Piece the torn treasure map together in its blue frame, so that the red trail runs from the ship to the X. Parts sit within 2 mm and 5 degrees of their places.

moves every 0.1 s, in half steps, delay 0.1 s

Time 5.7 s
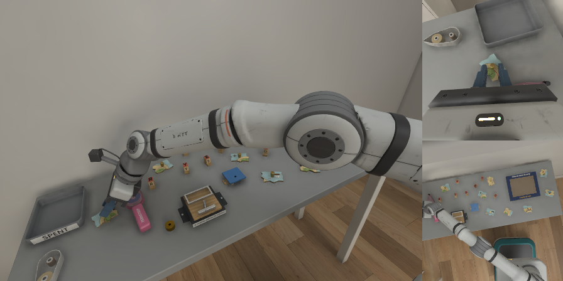C532 R414605348435575485477500597024e536537321

R488512497
hold
hold
hold
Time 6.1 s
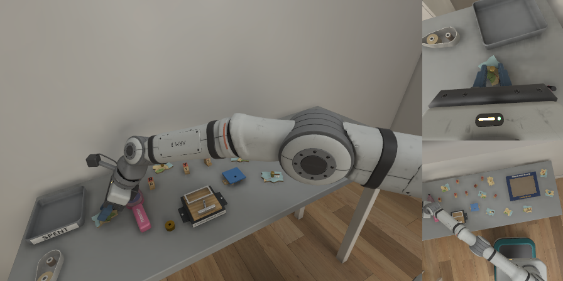C532 R412607347435575485477500597024e534545321

hold
R500500500500500500476
hold
hold
hold
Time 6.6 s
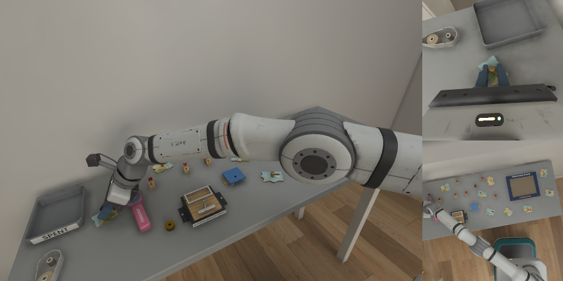C532 R412607347435575485477500597014e534544321

hold
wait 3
R500482500
R503464503
R512444509
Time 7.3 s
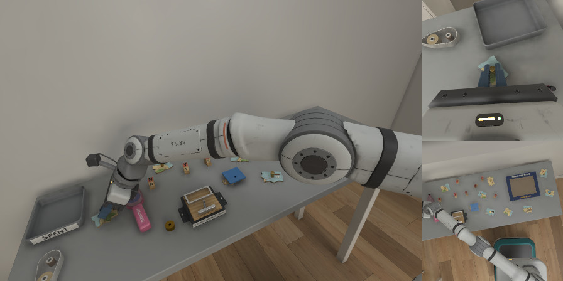C532 R412606347435575485477500597011e534544320

R524438520500502500500
R543440540500506500500
R562452557498510500500
R575470569499514498500
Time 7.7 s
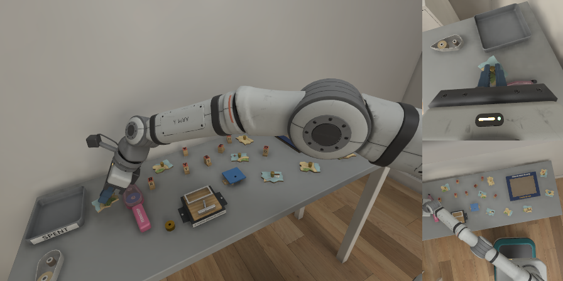C532 R417594352434574487479499598011e538530322

R581486572499518498500
R583496571500522500500
R585498569500526502500
R588500568500530502500
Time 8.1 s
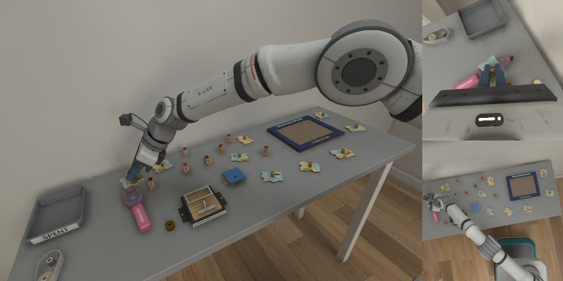C532 R433590366433574494492501600011e548513327

R590500568500534502500
R592500569501540502500
R592498567501544502500
R595498565501548502500
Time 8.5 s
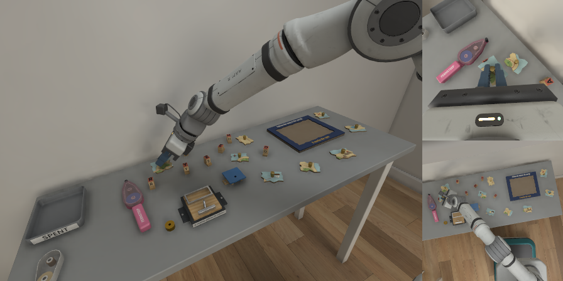C532 R452590381432573510516501599011e558501329

R595500564501550502500
R599500565501554502500
R602500563502558500500
R606500562502564500500
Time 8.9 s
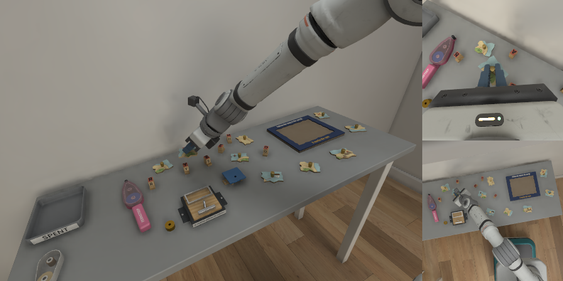C532 R472590394439571534550501587011e566492329

R610502561500568500500
R613502560500570500500
R616502556499572498500
R613500552499572498500
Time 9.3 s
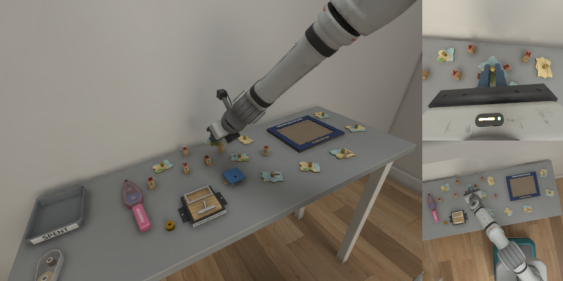C532 R494590408461571559584502554011e571487328

R610500547499572498500
R609500542498574500500
R607500540498574500500
R607500535498572500500
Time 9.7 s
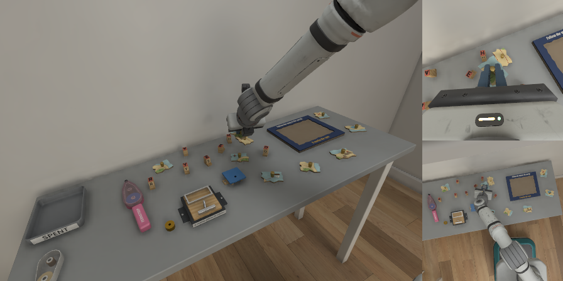C532 R515590416491572569599501512011e573487330

R607500534498572500500
R606500529498572500500
R605498527498572500500
R606498523498572500500
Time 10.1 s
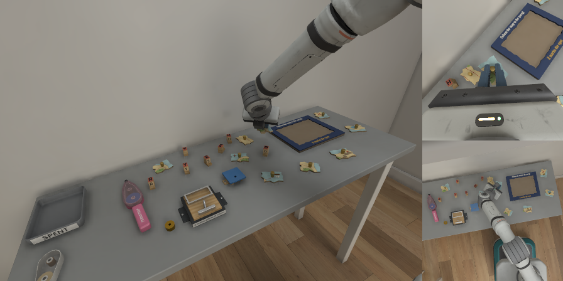C532 R541590424530574561589501455011e574490336

R606498521500572500500
R609500519500572500500
R611500518498572500500
R614500515498572500500
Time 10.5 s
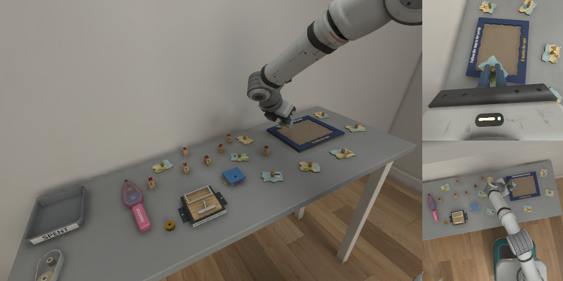C532 R563590428556574537555500417011e578495345

R614500515500568500500
R614504513500562500500
R611514512500556500500
R589526508500542498500
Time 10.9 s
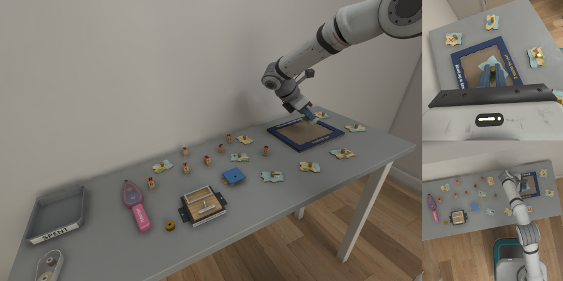C532 R587591432566575506509500400011e587502356

R563536506500526498500
R534536503500512498500
R516528502
R504516501
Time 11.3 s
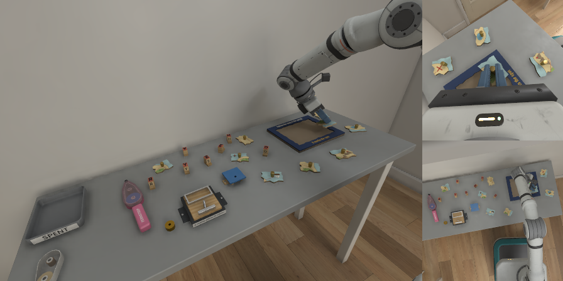C532 R602597433566575491487500401011e593508363

hold
hold
hold
hold
R494510499
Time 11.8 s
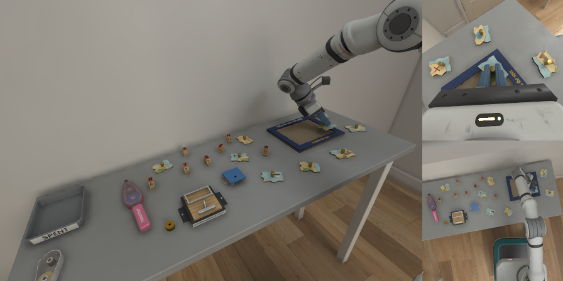C532 R602599433566574491487500401011e593509364

R492520498
R492522498
R498516500
R500512500
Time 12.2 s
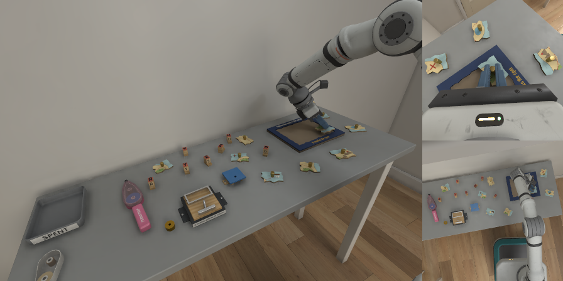C532 R601603433566574491487500401011e592510365

R500510500
R502506499
R502504499
R502502499
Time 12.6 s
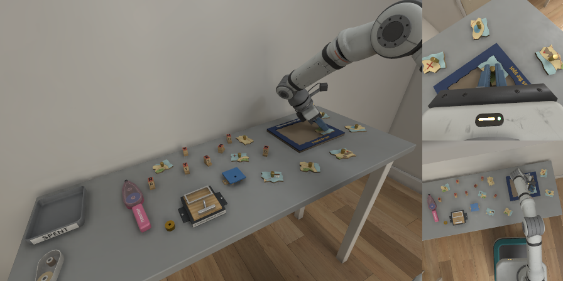C532 R601605433566574491487500401011e592512365

R502502499
hold
hold
hold
R500500500500500500513
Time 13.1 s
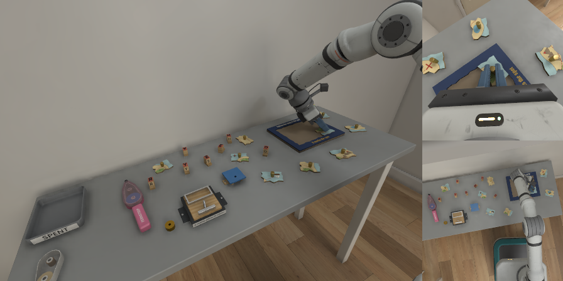C532 R602605433566574491487500401011e592512365

hold
hold
hold
hold
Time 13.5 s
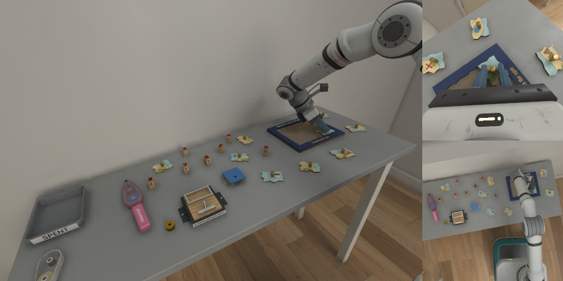C532 R602605433566574491487500401024e592512365

hold
R500482500
R501464502500496500500
R508450518500482502500
R515448539499464504500
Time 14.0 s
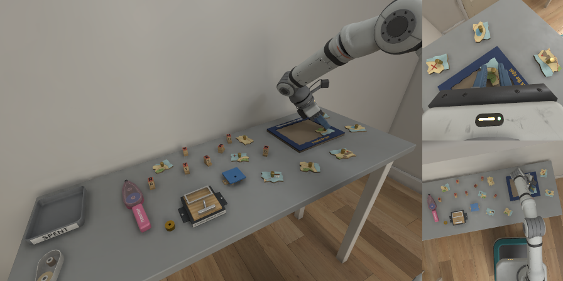C532 R602601433566575493489500401024e593510364

R519460556499446504500
R522476561499436504500
R519490563499432506500
R517498562499430506500
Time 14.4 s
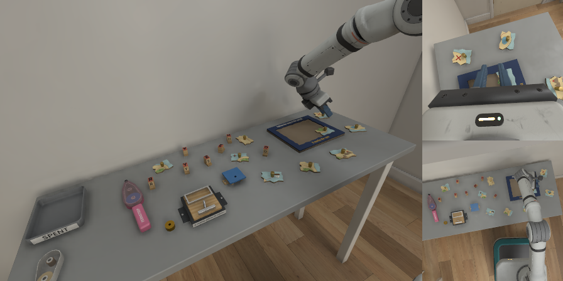C532 R606594445562576518528499404024e596501360

R517504562499428506500
R518508560499430506500
R519514556499440504500
R516522550500452502500
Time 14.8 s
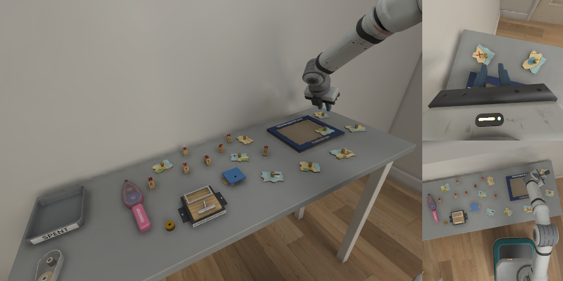C532 R609595458544579543571499430024e604496359

R512526534500472502500
R510524519500488502500
R504516507
R501506502
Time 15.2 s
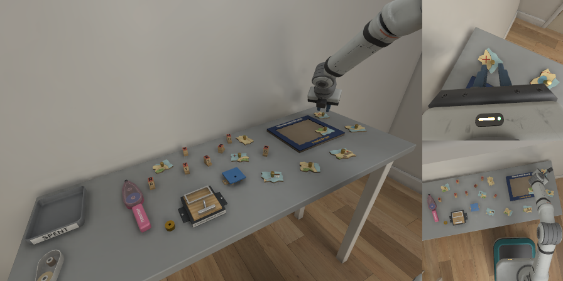C532 R612600464535580550582500443024e608498361

hold
hold
R504512507
R511524515
R514530518
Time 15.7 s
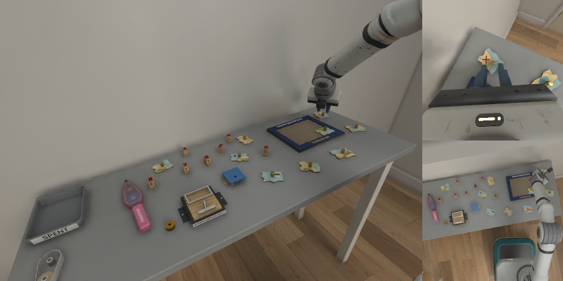C532 R612600465534580550582500443024e608499362

R513524516
R508518510
R506514508
hold
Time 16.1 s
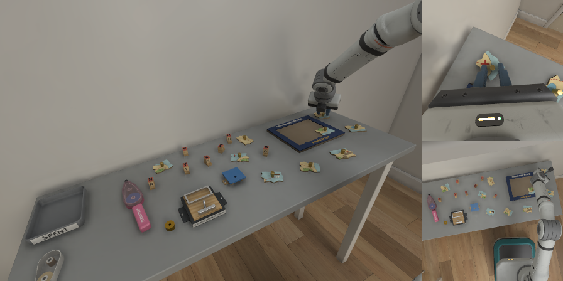C532 R614606468535580550582500443024e609504366

hold
hold
hold
R500500500500500500476
hold
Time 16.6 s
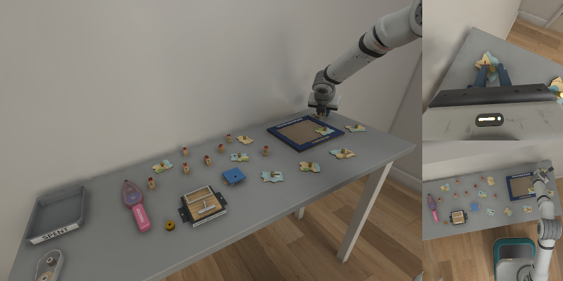C532 R615607468535580550582500443024e609504366

hold
hold
hold
hold
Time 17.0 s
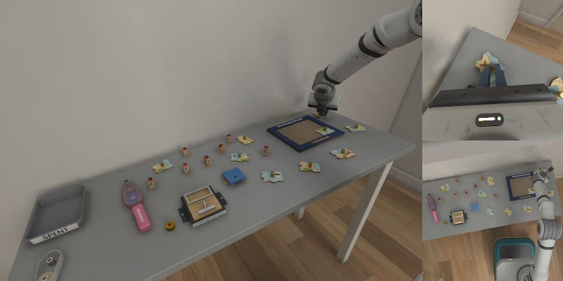C532 R615607468535580550582500443011e609504366

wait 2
R500482500
R499464498502496500500
R487450495504476499500
R478448490507456498500
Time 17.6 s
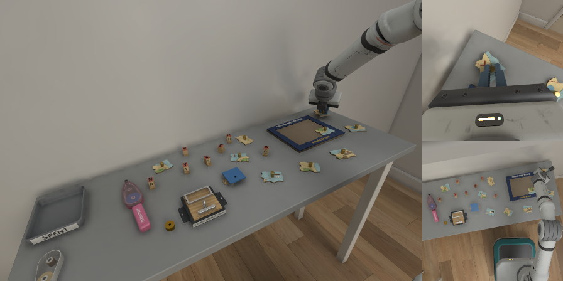C532 R614602468533579551584500446011e610502365

R472460487509440496500
R470474486509432496500
R468488488506428500500
R468492488504428499500
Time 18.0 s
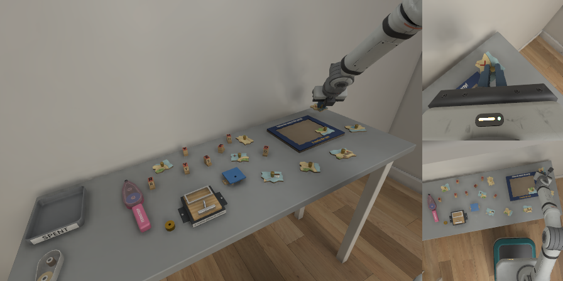C532 R608595466509575566599499487011e613492358

R472496487504430501500
R473498485500432500500
R473502485496432499500
R475504483495430497500
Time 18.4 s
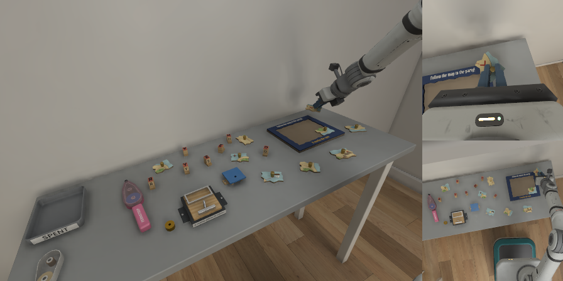C532 R602594463477574563593499536011e620489356

R475504483495430497500
R478504482493432496500
R476504480493432496500
R479506478495432497500
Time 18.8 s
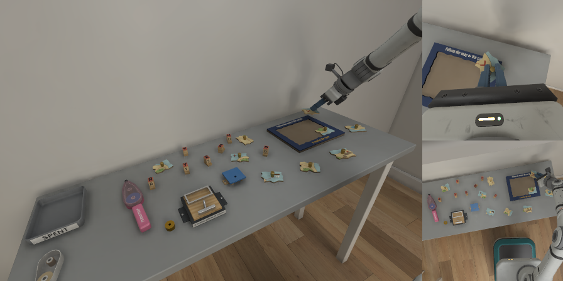C532 R597595459453578542565499576011e625493360

R479506476497438497500
R481508479499450498500
R485514486498468500500
R492518492500484500500
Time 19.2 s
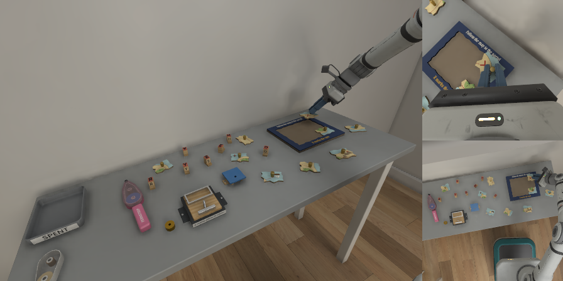C532 R594597455442580518529499596011e627500365

R497512497
R499504498
hold
hold
R500510500
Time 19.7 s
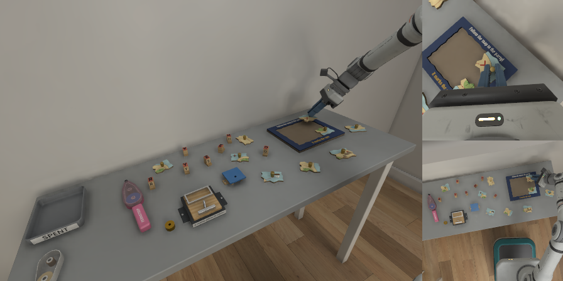C532 R593599454442580516525499597011e627502366

R500520498
R500524498
R500518500
R502512500
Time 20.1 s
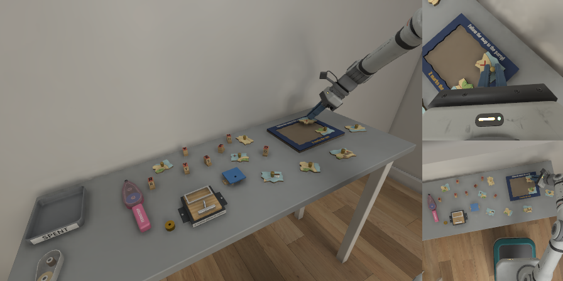C532 R593603454441580516525499597011e627504367

R502510500
R502506500
R500504502
R500502502
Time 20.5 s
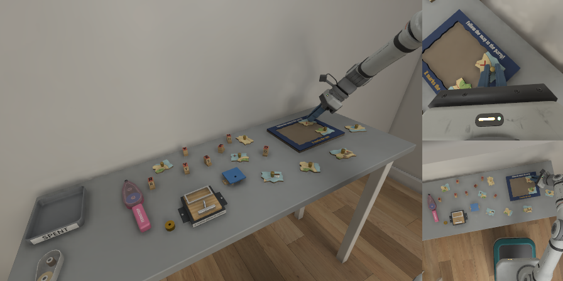C532 R593605454442580516525499597011e627505368

R500502502
hold
hold
R500500500
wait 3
R500500500500500500513
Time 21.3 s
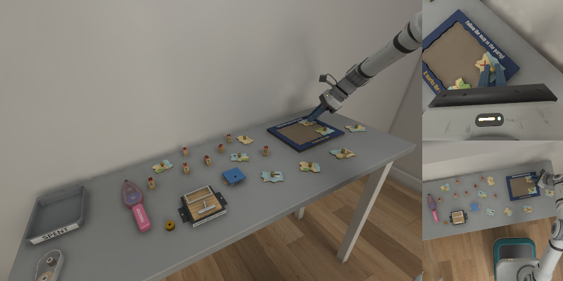C532 R593605454442580516525499597011e627505368

hold
hold
hold
hold
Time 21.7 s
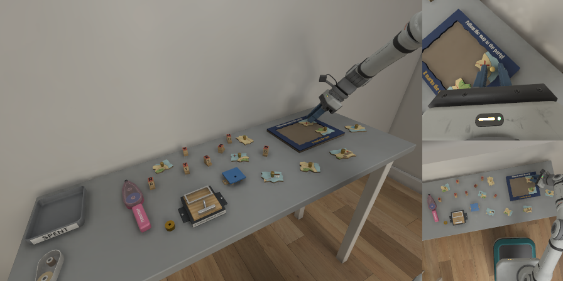C532 R593605454442580516525499597024e627505368

hold
R500484500
R499466498
R487446486
R473438470500498500500
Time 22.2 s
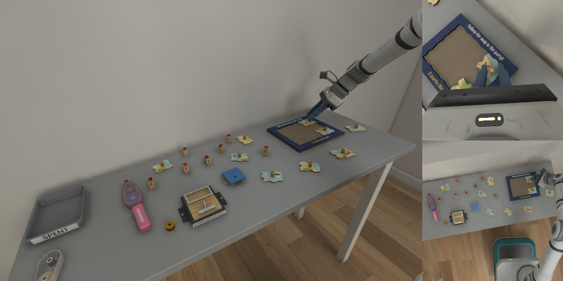C532 R593601454442580516525499597024e627503367

R451446448498494500500
R436466428498490500500
R427486415499486498500
R428494409499486498500
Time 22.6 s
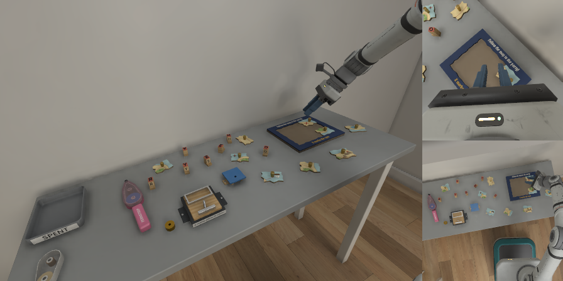C532 R582591442441580513521500598024e622493359

R431498408499488498500
R431500406499488498500
R434500405499488498500
R436500403498490500500
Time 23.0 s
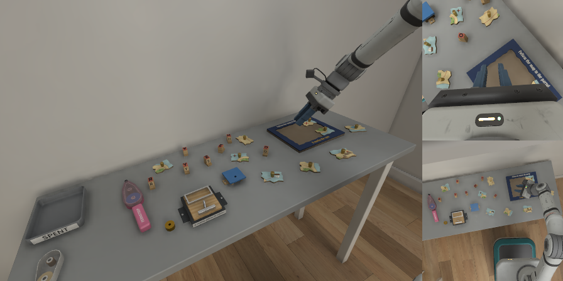C532 R567591423442581507512500599024e615484350

R438500402500490500500
R438500402500490498500
R441498400500488498500
R445500399499488498500
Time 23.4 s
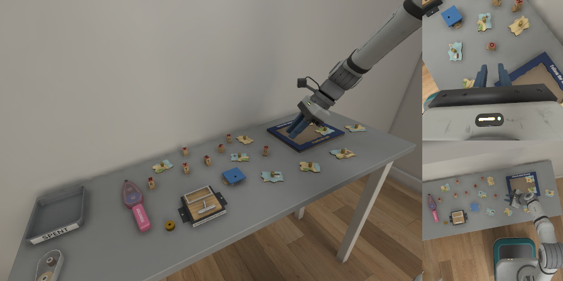C532 R554591402443582503505499600024e608477340

R448504396498488500500
R451510401500486500500
R461522418500488500500
R474534442498492500500
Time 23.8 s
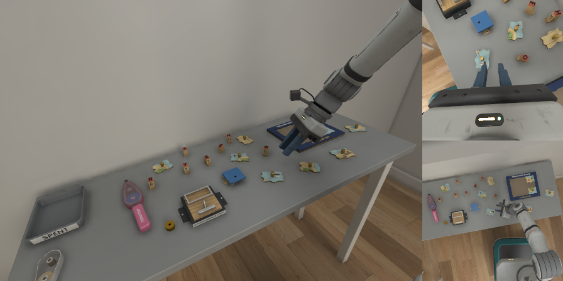C532 R544592384443582499497499600024e603472331

R483536469498496500500
R489530487
R495516497
hold
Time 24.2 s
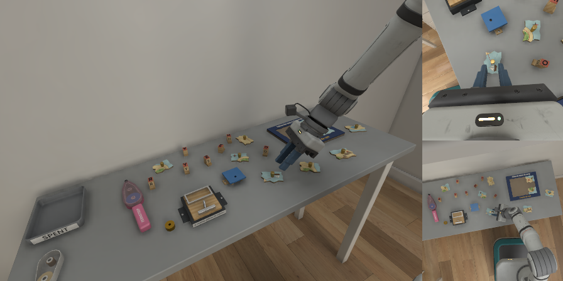C532 R540600375443582496493500600024e599474332

hold
R500500500
R498502500
R490514499
R482524499
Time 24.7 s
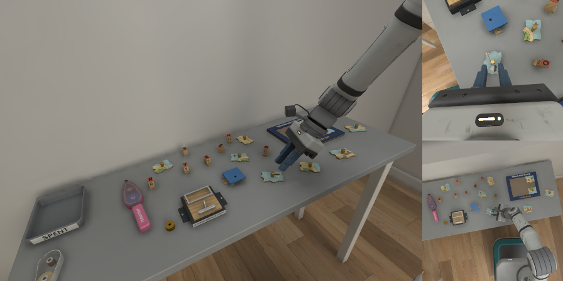C532 R540600375443582496493500600024e598474332

R476530498
R478528498
R484522498
R490514499
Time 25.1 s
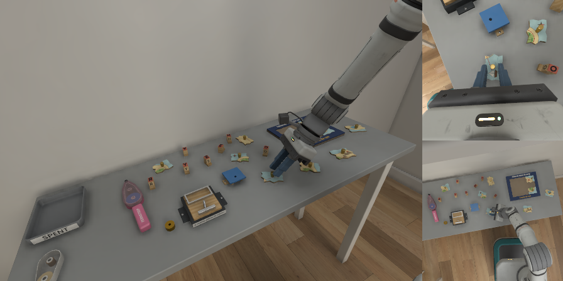C532 R536605375443582496493500600024e594478335

R496506499
hold
hold
R500500500500500500477
hold
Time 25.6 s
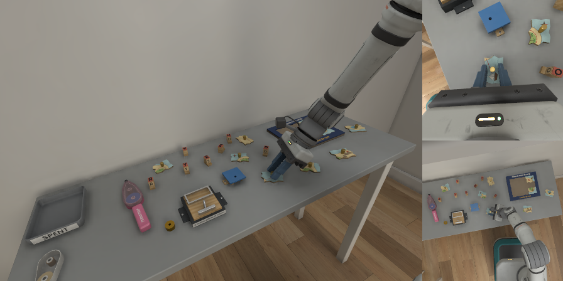C532 R534607375443582496493500600024e593479337

hold
hold
hold
hold
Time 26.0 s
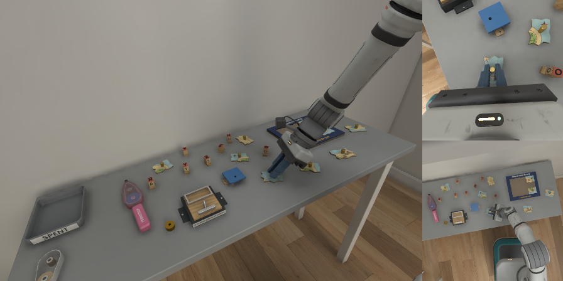C532 R534607375443582496493500600011e593480337

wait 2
R500484500
R501466502
R506444510500510500500
R511436521500522500500
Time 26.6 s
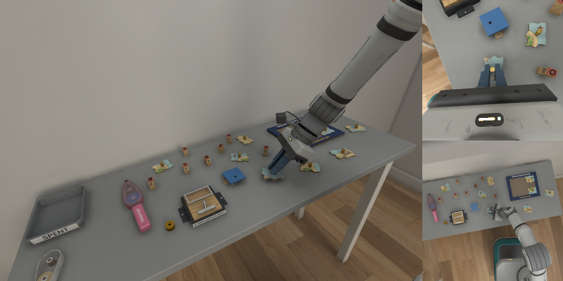C532 R534603375443582496493500600011e594478335

R520442536500540498500
R525458546500556498500
R528474551500564498500
R529486549499566498500
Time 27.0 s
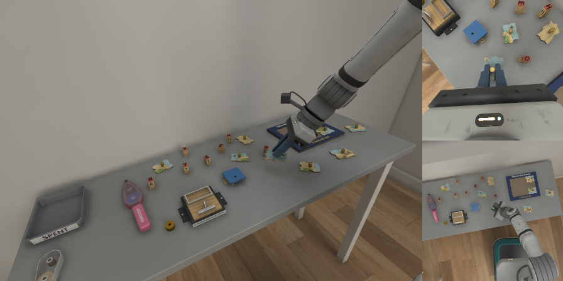C532 R538592383446583514525500597011e600471327

R529494547499566498500
R530498545500566498500
R531500541500566498500
R531500539499566498500
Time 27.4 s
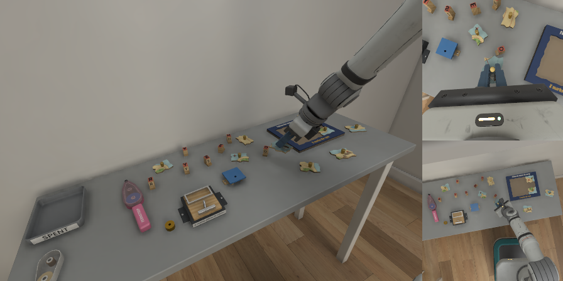C532 R545591393459583537567501574011e600469323

R533500539500566498500
R531498539500566498500
R532498537502566499500
R535500534502566499500
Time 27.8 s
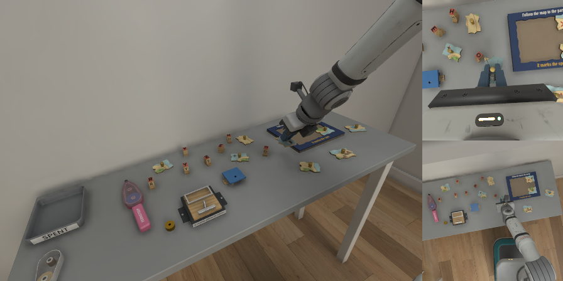C532 R550591400478584550591500540011e598470323

R535498534502564499500
R535498532502564499500
R535500532502566499500
R536500530502566499500
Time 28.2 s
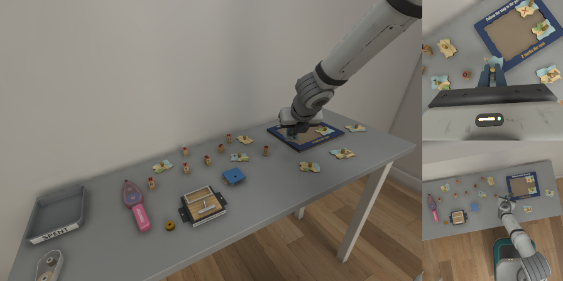C532 R559591408507583555599500488011e593473326

R538500530502566499500
R538502530502564499500
R540506531502564499500
R542514531502564499500
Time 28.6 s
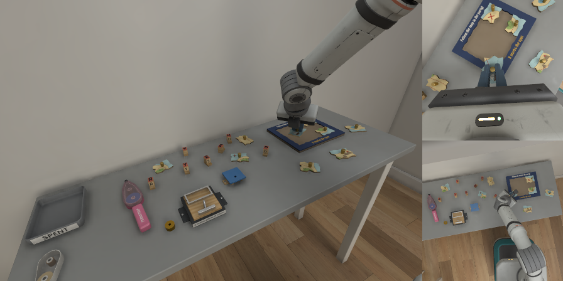C532 R566591414532583547583500444011e589478332

R540524529500554500500
R533534525500540500500
R521532516500522500500
R508526508
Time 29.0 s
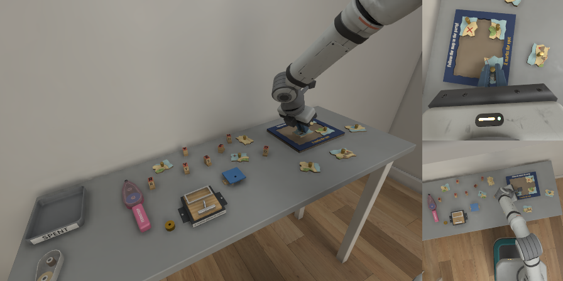C532 R574597420546582533558500419011e586487342

hold
R500504500
hold
hold
R498510500
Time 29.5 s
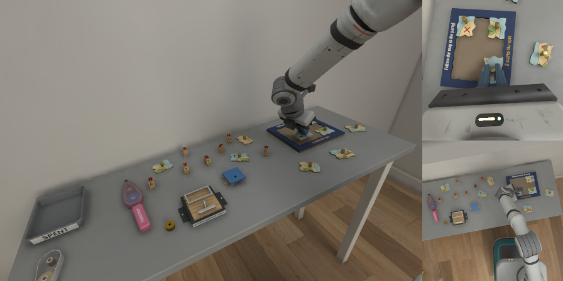C532 R575600421546582532557500418011e585489344

R498520500
R500524500
R500518500
R500512500
